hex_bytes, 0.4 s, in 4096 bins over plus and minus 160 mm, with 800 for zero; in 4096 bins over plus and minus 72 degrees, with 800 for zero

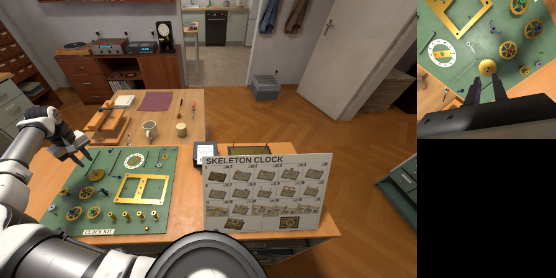R -504 526 393, 2 100 0, -46 1 -89, 25. Base. Camera 660, 0 71 70, 100 0 0

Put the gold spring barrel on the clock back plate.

7C47EC9017F98027AEC63800800800
